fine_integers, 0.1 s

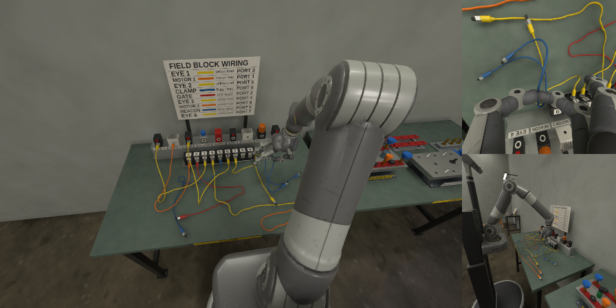R 551 -137 165, 8 17 -98, 15 97 18, 0, tips 0 -13 159, 30 94 176, 0 6 161, -30 94 176. Base. Head -8 47. Camera 19 146 815, 67 -9 -73, -14 -99 0
55096,-13745,16542,2473,30511,2765,0,0,-1296,15898,3034,9441,17635,0,604,16100,-3034,9431,17623,0,0,0,-1379,8215

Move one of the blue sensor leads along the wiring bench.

55015,-10914,12684,2452,30469,2893,0,0,269,14845,3034,9427,17667,0,-1757,14341,-3034,9523,17601,8,0,0,-1376,8217
